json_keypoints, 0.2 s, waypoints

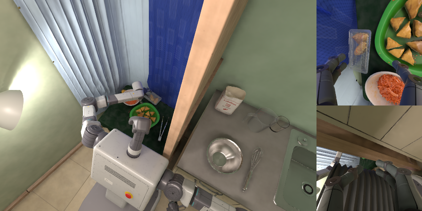R 175 -259 220, 74 59 -32, 4 -51 -86, 30, tips 0 -24 145, 12 23 147, -12 23 146. L 750 283 119, 29 -14 -95, -95 10 -31, 108, tips 0 63 145, 12 -62 146, -12 -61 146. Camera 3 -191 1605, 43 20 -88, 50 -87 5
{"right": {"points": [85.8, -329.7, 257.7, 174.1, -246.4, 241.2, 175.9, -271.5, 198.6], "thumb": [0.0, -23.7, 145.4], "index": [11.5, 23.0, 147.1], "middle": [-11.5, 22.8, 146.5]}, "left": {"points": [714.4, 299.6, 232.5, 689.2, 288.9, 99.3, 810.1, 276.5, 138.7], "thumb": [0.0, 62.9, 145.0], "index": [11.5, -62.2, 146.5], "middle": [-11.5, -61.5, 146.4]}}

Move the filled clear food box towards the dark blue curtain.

{"right": {"points": [85.9, -329.6, 257.6, 174.2, -246.1, 241.4, 176.0, -271.6, 198.1], "index": [11.5, 22.9, 147.3], "middle": [-11.5, 23.1, 146.6]}, "left": {"points": [665.4, 293.2, 252.6, 653.5, 290.4, 117.1, 770.2, 276.3, 167.6], "thumb": [0.0, 63.8, 145.0], "index": [11.5, -62.5, 146.5], "middle": [-11.5, -61.8, 146.3]}}
